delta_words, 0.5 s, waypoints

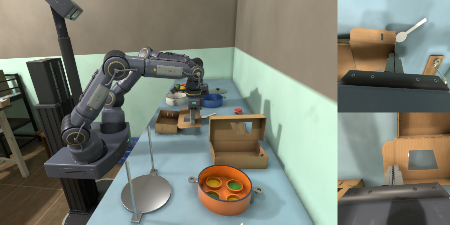R 86 378 811, -4 100 -1, 6 1 100, 3. L 141 376 975, 10 99 -1, 99 -11 -12, 0. Base. Camera 457, -2 38 93, 100 6 0

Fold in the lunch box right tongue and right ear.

R right 18 up 2 away 30 tipaway 6 cw 60 tipright 1 close 3 L near 2 cw 1 close 1 B500501500
